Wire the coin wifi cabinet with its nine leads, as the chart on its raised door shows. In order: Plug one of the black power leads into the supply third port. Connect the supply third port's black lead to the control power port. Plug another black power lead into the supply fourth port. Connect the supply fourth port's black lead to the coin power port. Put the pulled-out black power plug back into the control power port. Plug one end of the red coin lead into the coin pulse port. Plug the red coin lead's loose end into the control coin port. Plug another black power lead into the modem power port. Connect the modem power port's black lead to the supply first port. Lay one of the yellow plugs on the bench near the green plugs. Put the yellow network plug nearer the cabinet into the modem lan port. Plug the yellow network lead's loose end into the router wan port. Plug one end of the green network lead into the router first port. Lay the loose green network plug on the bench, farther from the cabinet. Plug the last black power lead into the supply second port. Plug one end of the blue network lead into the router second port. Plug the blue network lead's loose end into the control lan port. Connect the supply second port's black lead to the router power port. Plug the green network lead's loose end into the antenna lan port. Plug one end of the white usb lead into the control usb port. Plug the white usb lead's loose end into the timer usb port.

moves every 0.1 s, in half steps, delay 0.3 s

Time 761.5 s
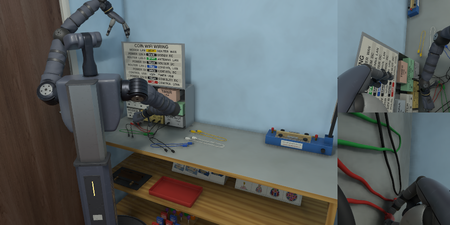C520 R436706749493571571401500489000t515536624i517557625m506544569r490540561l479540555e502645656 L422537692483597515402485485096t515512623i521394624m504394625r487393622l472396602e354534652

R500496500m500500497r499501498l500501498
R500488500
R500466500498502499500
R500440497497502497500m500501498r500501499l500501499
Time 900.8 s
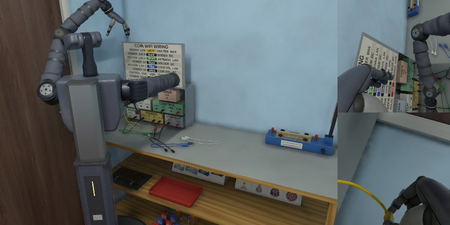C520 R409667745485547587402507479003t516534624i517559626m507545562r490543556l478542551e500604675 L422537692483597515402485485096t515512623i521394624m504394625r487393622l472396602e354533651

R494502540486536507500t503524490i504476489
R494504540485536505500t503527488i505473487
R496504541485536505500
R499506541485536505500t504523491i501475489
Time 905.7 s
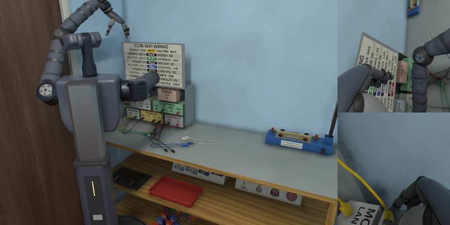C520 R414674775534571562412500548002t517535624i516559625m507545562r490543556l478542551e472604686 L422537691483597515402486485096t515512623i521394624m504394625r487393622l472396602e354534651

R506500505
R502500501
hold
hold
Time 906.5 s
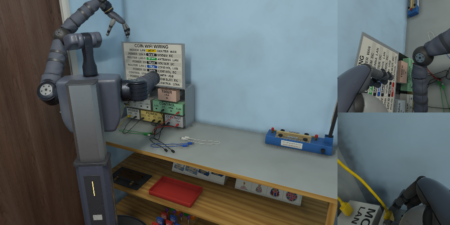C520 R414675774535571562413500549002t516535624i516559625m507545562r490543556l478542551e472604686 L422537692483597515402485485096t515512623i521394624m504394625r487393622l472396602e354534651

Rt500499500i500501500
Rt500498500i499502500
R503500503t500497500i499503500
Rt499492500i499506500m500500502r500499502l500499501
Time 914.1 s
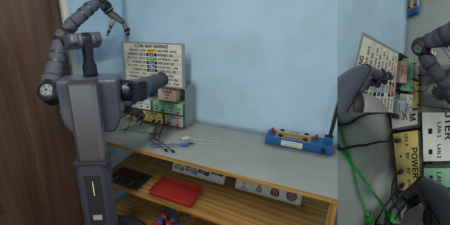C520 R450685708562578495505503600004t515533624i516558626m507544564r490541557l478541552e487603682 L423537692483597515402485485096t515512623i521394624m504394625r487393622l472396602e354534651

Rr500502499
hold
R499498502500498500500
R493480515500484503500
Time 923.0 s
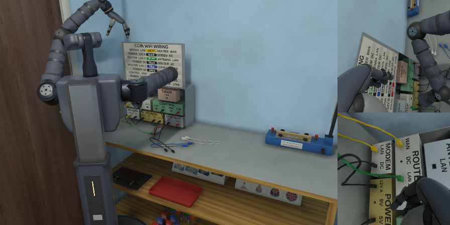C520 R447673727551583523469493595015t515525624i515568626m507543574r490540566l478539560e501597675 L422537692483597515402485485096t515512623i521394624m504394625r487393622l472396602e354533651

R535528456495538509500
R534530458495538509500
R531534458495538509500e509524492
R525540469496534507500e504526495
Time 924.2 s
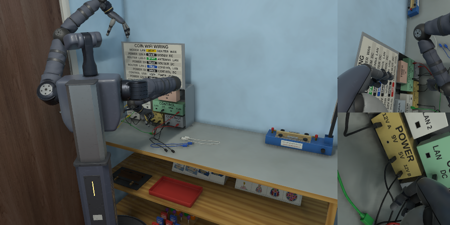C520 R461690709540591488529500596015t515525624i515568626m507543574r490540566l478539560e504610672 L422537692483597515402485485096t515512623i521394624m504394625r487393622l472396602e354533651

R501516498
R501534498
R501548498
R503554497498500499500
R504548498e486522504
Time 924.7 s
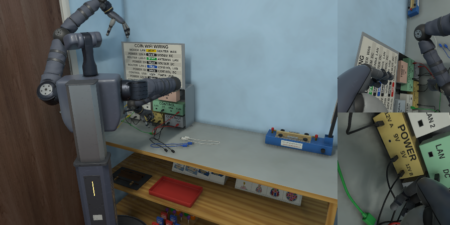C520 R461694709540591488528500596015t515525624i515568626m507543574r490540566l478539560e504612672 L422537692483597515402485485096t515512623i521394624m504394625r487393622l472396602e354533651

R503536497
R501522498
R500512500
R500506500
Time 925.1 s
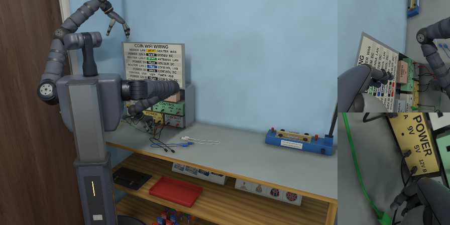C520 R462704708541590488529500596015t515525624i515568626m507543574r490540566l478539560e501617672 L422537692483597515402485485096t515512623i521394624m504394625r487393622l472396602e354533651

hold
hold
R500500500
hold
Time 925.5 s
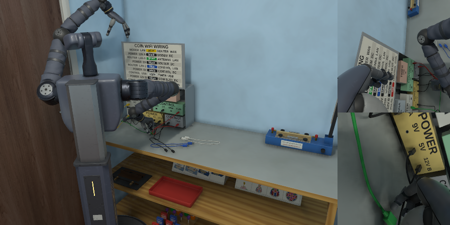C520 R462706708541590488528500596015t515525624i515568626m507543574r490540566l478539560e501618672 L422537692483597515402485485096t515512623i521394624m504394625r487393622l472396602e354533651

Rt500503501i500495500
R501502498
R501504498500498500500t500504500i500494500
Rt500506500i501494500
R501504498500498500500i501494500
Rt500505500i501493500
R500504497t500505499i501492499
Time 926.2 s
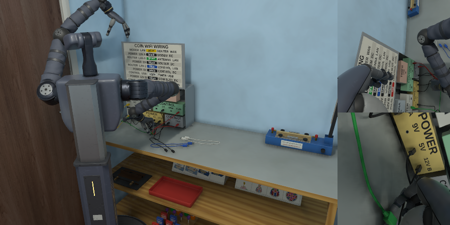C520 R462706708541590488528500596011t515528625i515564626m507543574r490540566l478539560e501618672 L422537692483597515402485485096t515512623i521394624m504394625r487393622l472396602e354533651

Rt500502500i501495499
R500504497t501511497i502485495m500500499r500500498l501501499
R497502497t502521492i504476490m500500497r500500497l501500497
R493498499t503529487i506470485l501500497
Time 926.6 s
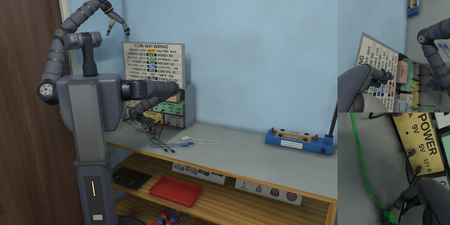C520 R462705708541591489527499596004t515533625i515561627m507543574r490540566l478539560e501618672 L422537692483597515402485485096t515512623i521394624m504394625r487393622l472396602e354533651

R482494503i506471486m500500497r500500497l501500497
R469490505500502500500t502521492i504478491m500500497r500500497l501500497
R451484505500508500500t502512496i503486495m500500497r500500497
R438480499500516500500t502513496i502486495m500500497r500500497l500500498e444508528
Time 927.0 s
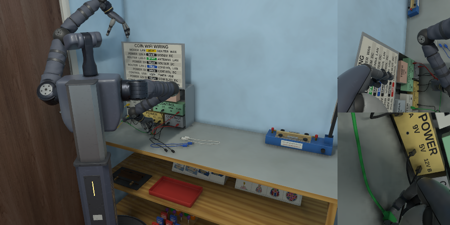C520 R461705708541590489527500596002t515534624i516559626m507543571r490540564l479539557e500618672 L423537692483597515402485485096t515512623i521394624m504394625r487393622l472396602e354533651

R432478486500526500500m500500497r500500497l500500498e435510529
R436478473500536500500m500500497l500501498
R438482462498540499500m500500497r500501498e436520519
R440486459498540499500t502516495i502485495m500500497l500501499e431506522
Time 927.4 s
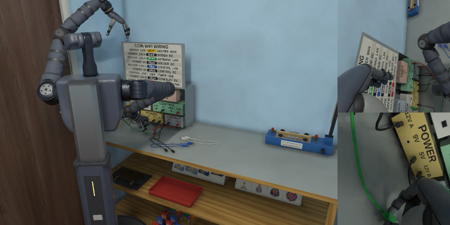C520 R450702708540591485535500594003t515533624i516559626m507544568r490540560l479539554e490620677 L423537692483597515402485485096t515512623i521394624m504394625r487393622l472396602e354533651

R440492459500538500500t503519493i503483493m500501498r500501498l500501499e425496522
R440498459500538500500t503521492i504480492e425492519
R440502459500540500500t503519494i503481493m500501499r499501499l500501499e426494515
R442506460498540499500t502515495i502485494e427496511
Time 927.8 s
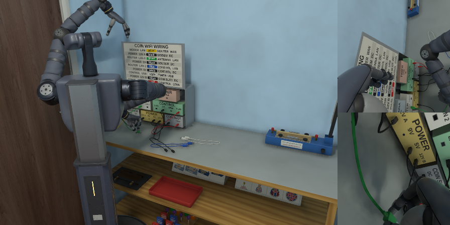C520 R436698700534591474560500580003t515533624i516559626m507544564r490541558l479540552e476622682 L423537692483597515402485485096t515512623i521394624m504394625r487393622l472396602e354533651

R449516464498536499500t503517494i502482493r499501499e436506503
R460526470500532500500t503520493i504479492r500502499e448508499
R476530482500522500500t503523491i504477490e469512497
R492524493t504526490i503474488e484512497
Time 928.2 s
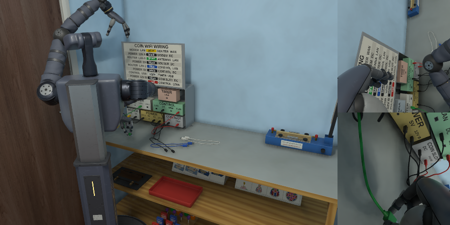C520 R423700691526590466581499559003t515534624i516559626m507545563r490542556l478541551e461621684 L422537692483597515402485485096t515512623i521394624m504394625r487393622l472396602e354533651

R498516499t504524491i504476490e497508497
R500510500t503521492i504479491e498504499
Rt501513496i502487496l500501500
Rt502515495i503485495
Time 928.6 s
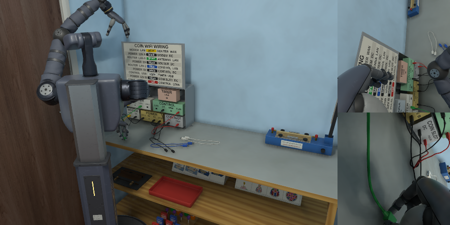C520 R419705687521590463588499548003t516534624i516559626m507545563r490543556l478541551e456624683 L422537692483597515402485485096t515512623i521394624m504394625r487393622l472396602e354534651

Rt502518494i503482493
Rt503521492i504479491
Rt502517494i503483493
Rt501506499i501494499
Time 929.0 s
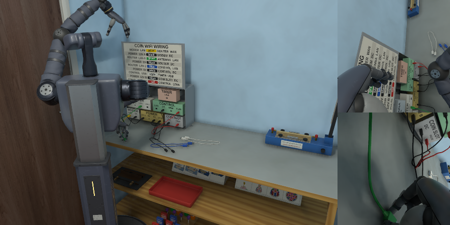C520 R419706687521590463588499548003t516534624i516559626m507545563r490543556l478542551e456624683 L422537692483597515402485485096t515512623i521394624m504394625r487393622l472396602e354534651

Rt500499500i499501500
Rt500498500i499503500
Rt500497500i499504500
Rt500496500i499505500
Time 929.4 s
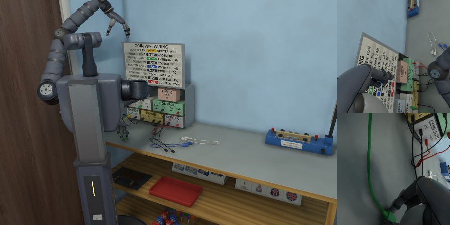C520 R419706687521590463588499548004t516533625i516559626m507545563r490544556l478542551e456624683 L422537692483597515402485485096t515512623i521394624m504394625r487393622l472396602e354534651

Rt500494500i499507500m500499505r500498504l500498503
R500502500500502500500t500493500i500507499m500499504r500499503l501497505
Rt500494500i500505499m499499507r500498506l501497505
Rt500495500r500499503l501499504
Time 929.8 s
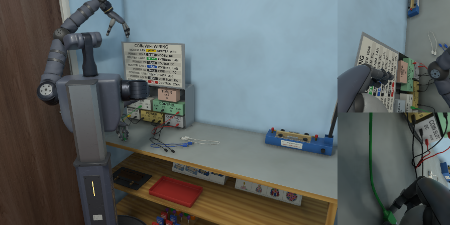C520 R419706687521590463588499548009t515530624i515563626m507545563r490543556l478542551e456624683 L422537692483597515402485485096t515512623i521394624m504394625r487393622l472396602e354534651

R501500498i500499500m499501504l500500504
R501494498t501498500i500497500m500500502r500500502
R501482498m500500502
R504460498498498499500t501503500i500498500m500500502r500500502
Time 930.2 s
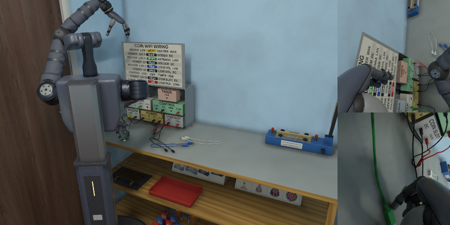C520 R419706688521590463588499548017t514524624i515569625m506543570r490541562l479539557e456624683 L422537692483597515402485485096t515512623i521394624m504394625r487393622l472396602e354534651

R512440495496498499500t500504500m500500502r500500502l501500501e515450513
R538436480494500498500m500500502r500500502e535432515
R568442464491500495500e552428511
R587460451490498494500r500499501e563436504
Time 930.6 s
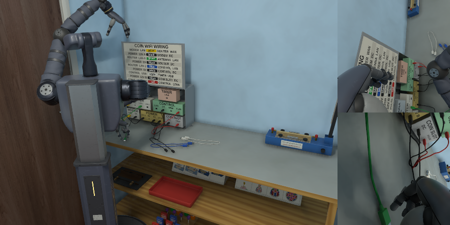C520 R420700687521590462588500548016t515524624i515567625m506544572r490541564l478539559e458619685 L422537692483597515402485485096t515512623i521394624m504394625r487393622l472396602e354534651

R596476448490498494500r500499501e559440499
R600488446490498494500e565454493
R600490446487498494500e570470487
R600494446487498494500
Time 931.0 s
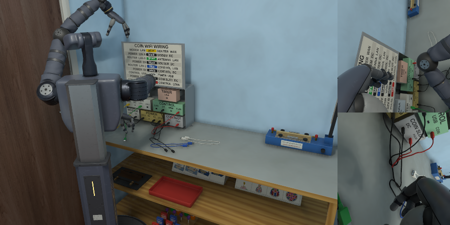C520 R435689679524587458587499549013t515527624i515567625m506543574r490541566l479539560e470605686 L422537692483597515402486485096t515512623i521394624m504394625r487393622l472396602e354534651

R600494446490498494500
R600492446490498494500
R600492446490498494500
R600492446490498494500e585496454
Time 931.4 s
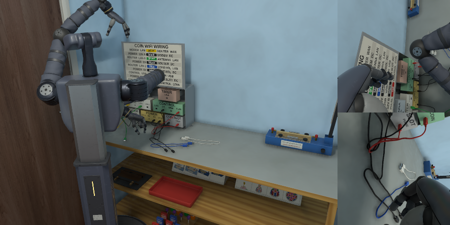C520 R456687667528583451586500551013t515527624i515567625m506543574r490540566l479539560e486600682 L422537692483597515402486485096t515512623i521394624m504394625r487393622l472396602e354534651

R598494445490498494500
R598498445490498494500
R594504447491498492500
R575518456491500492500
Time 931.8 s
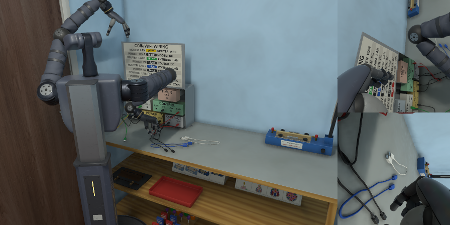C520 R478685655532578446586501552013t515527624i515567625m506543574r490540566l479539560e505598672 L422537692483597515402485485096t515512623i521394624m504394625r487393622l472396602e354534651

R553528467492500493500e536526465
R529528482495498496500e524532476
R511520494e510524488
R501510498e501516496
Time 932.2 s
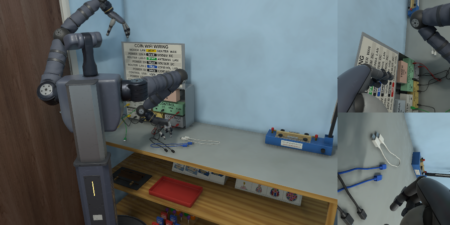C520 R496688645536572441585500552013t515527624i515567625m506543574r490540566l479539560e517600662 L423537692483597515402485485096t515512623i521394624m504394625r487393622l472396602e354534651

R498504499500500500500
hold
hold
R499506502
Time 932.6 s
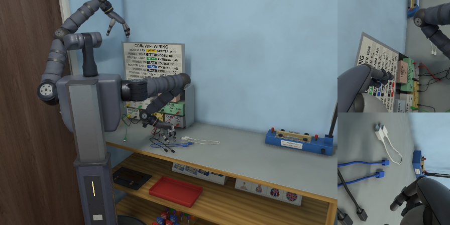C520 R498691643537571440585500553013t515527624i515567625m506543574r490540566l479539560e518603660 L423537692483597515402485485096t515512623i521394624m504394625r487393622l472396602e354534651

R500514500500502500500e502518494
R500530497e506534490
R502544494500504500500
R504550493500504500500e497538497
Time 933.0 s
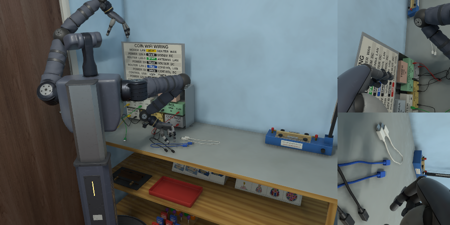C520 R498693643537571440585500552013t515527624i515567625m506543574r490540566l479539560e518605660 L422537692483597515402485485096t515512623i521394624m504394625r487393622l472396602e354533651

R501546496500504500500e499540492
R501534496e499532492
R503522497
R501512498502502501500
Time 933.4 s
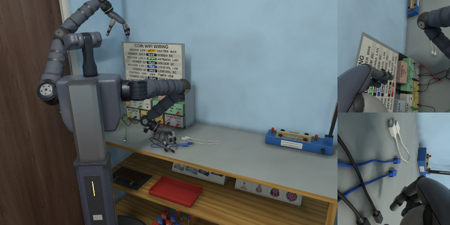C520 R499703642535570439587500550013t515527624i515567625m506543574r490540566l479539560e518614659 L423537692483597515402485485096t515512623i521394624m504394625r487393622l472396602e354534651

R498506499
hold
R500500500
hold
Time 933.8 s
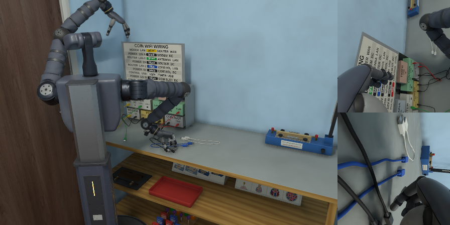C520 R499706642534571438587500549013t515527624i515567625m506543574r490540566l479539560e518616658 L422537692483597515402485485096t515512623i521394624m504394625r487393622l472396602e354533651

hold
R499502502t501503500i500497500
R497504503498502499500t501504500i500496500
Ri500496500
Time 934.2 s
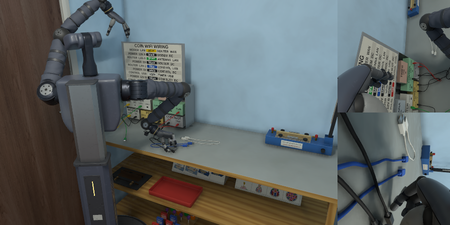C520 R499706642534571438587500549013t514527624i515567625m506543574r490540566l479539560e518616658 L422537692483597515402485485096t515512623i521394624m504394625r487393622l472396602e354534651

Rt501503500i500496500
Rt502503500i500496500
Rt502503500i500495500
Rt502503501i501495500
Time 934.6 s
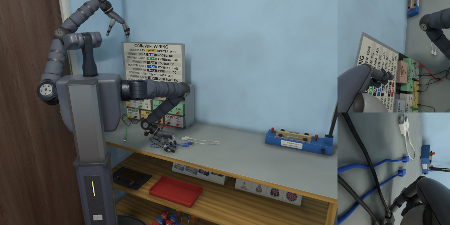C520 R499706642534570438588500548007t513531624i515563625m506543574r490540566l479539560e517617659 L422537692483597515402485485096t515512623i521394624m504394625r487393622l472396602e354534651

R500500500t502503501i501494500
R500492500t501504500i501493499
R498482499t501502500i500495500
R500462500499496502500t502511496i502490496m500500499r500500499l500500499
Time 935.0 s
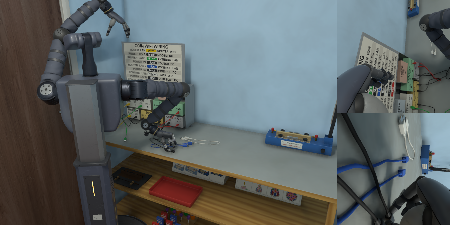C520 R499706642534570438588500548003t514534625i516560626m506543574r490540566l479539560e517616659 L422537692483597515402485485096t515512623i521394624m504394625r487393622l472396602e354534651

R499442504498492506500t502518493i503483493m500500497r500500497l500500497
R494426510494484513500t502515495i503487494
R489420519489476519500t501513496i502487495m500500497r500500497l501500497e528436474
R482420530486472522500t502515495i503484494m500500497r500500497l501501497
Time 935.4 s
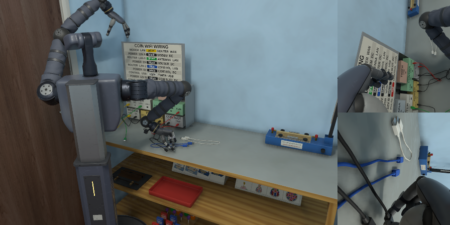C520 R499698643534571438586502551000t515535624i516557626m506544573r490540565l479539559e521612656 L422537692483597515402485485096t515512623i521394624m504394625r487393622l472396602e354534651

R477424538486470522500t502518493i502482492m500500497
R473428546489468519500t503521492i503479491m500500497r500500497l500500498
R472434550490466518500t503513496i502486495m500500497r500500497l500500498
R468442555491466516500i502488496m500500497l500500498
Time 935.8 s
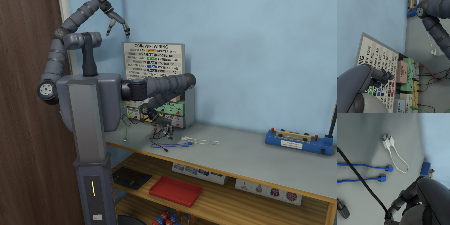C520 R495682649535571439573520566000t514536624i516557626m506544569r490540561l479540555e526599650 L422537692483597515402485485096t515512623i521394624m504394625r487393622l472396602e354533651

R463450561491466516500m500500497r500501498l500501498
R459458568493464515500t502513496i502487495m500500497e483464520
R460468571494464513500m500501498l500501499e474466527
R458478572494462510500m500501498r499501499l500501499
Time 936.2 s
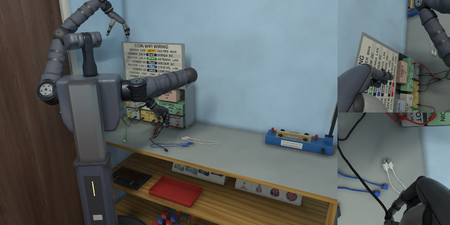C520 R488669660541572444551533579000t514536624i516558626m506544565r491540558l479540552e526591649 L423537692483597515402485485096t515512623i521394624m504394625r487393622l472396602e354533651

R457486574495462509500
R454494574496462510500t502514495i502486495r499501499
R454498574496462510500t502517494i503483494r500502499
R457500574499462507500t503520493i504480492
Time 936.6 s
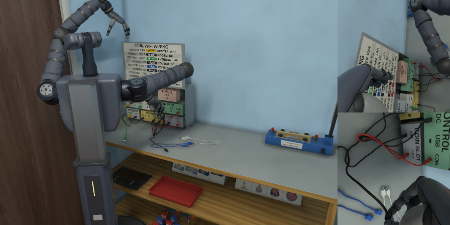C520 R480664676550573453524540588000t514536624i516557626m506545563r490541557l478542551e520585656 L422537692483597515402485485096t515512623i521394624m504394625r487393622l472396602e354533651

R457500574500462506500t503522491i504477490e465490531
R457500574502460504500t504524490i502475488e464486529
R455500573500460503500t507525489i499473486e468494528
R455504573500460503500t510525489e468502528
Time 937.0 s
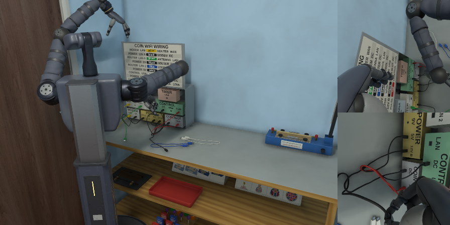C520 R470664693558575467497543590000t512538623i523556626m506545562r490543556l478542551e514584663 L423537692483597515402485485096t515512623i521394624m504394625r487393622l472396602e354534651

R457510574502462501500i504473486
R460516571506462500500t511526489i505474487
R459526568506460500500
R461536564505460497500
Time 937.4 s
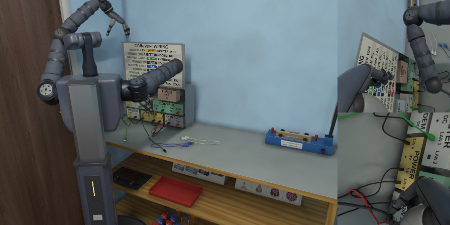C520 R461664710564575485470543585000t510537624i516556626m506545562r490543556l478542551e506583670 L422537692483597515402485485096t515512623i521394624m504394625r487393622l472396602e354533651

R464548559505462497500e464526527
R468558555505462497500e466528524
R472564550507460495500
R478568547508460494500
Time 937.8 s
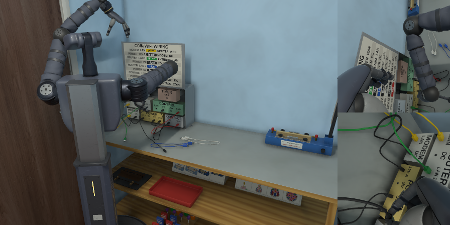C520 R453672724567574506448541575000t514536624i516557626m506545562r490543556l478542551e498587675 L422537692483597515402485485096t515512623i521394624m504394625r487393622l472396602e354533651

R485570548509462492500e488562511
R495570549509462492500e493564505
R505566549509464492500e492552503
R513552546508472494500
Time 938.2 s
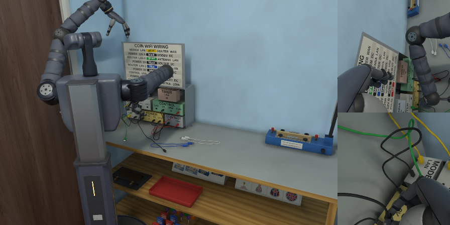C520 R447685736566569529431541559000t515536624i516556626m506545562r490543556l478542551e492597679 L422537692483597515402485485096t515512623i521394624m504394625r487393622l472396602e354533651

R518538537505480497500e504532495
R516522524t503529487i506472486e508526494
R511512512503496500500e507522495
R503506505t502522492i504478491e507514495
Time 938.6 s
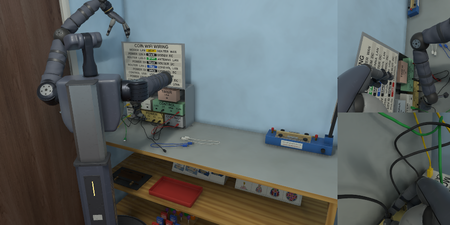C520 R449696747561564546422543545000t516536624i516556626m506545562r490543556l478542551e491606680 L422537692483597515402485485096t515512623i521394624m504394625r487393622l472396602e354534651

Rt502514496i503486495
hold
hold
hold
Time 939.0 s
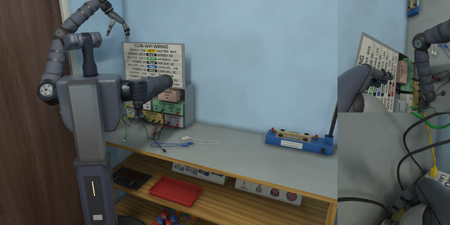C520 R450698749561564547421542544000t514536624i517557626m506545562r490543556l478542551e492609679 L422537692483597515402485485096t515512623i521394624m504394625r487393622l472396602e354534651

R501500498
hold
R500500497
hold
